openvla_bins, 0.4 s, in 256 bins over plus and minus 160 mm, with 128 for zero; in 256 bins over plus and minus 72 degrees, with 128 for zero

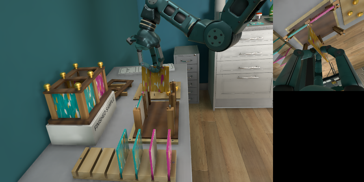R 72 -86 881, 28 87 41, 90 -38 19, 2, tips 0 -7 149, 13 7 152, -6 3 151. Base. Camera 525, -11 -91 -40

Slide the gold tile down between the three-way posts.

129 134 130 128 129 127 23 128 128 128 128 128 128 128 128 128 128 128 128
